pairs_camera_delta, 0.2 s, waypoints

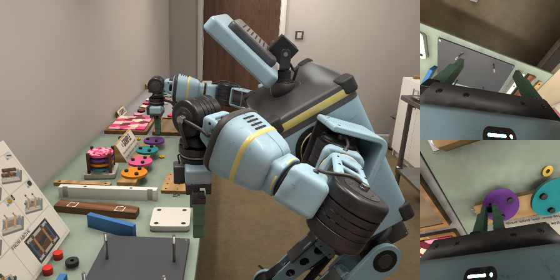R -231 -39 1785, -1 95 32, -5 32 -95, 12. L -27 152 809, -1 95 31, 10 31 -94, 110. Base. Camera 604, 2 -95 -32

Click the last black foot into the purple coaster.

R: position x=+0 y=+9 z=+3 grip=-12 | L: position x=+0 y=+0 z=+0 | base forward=+0 left=+0 turn_left=+0.0
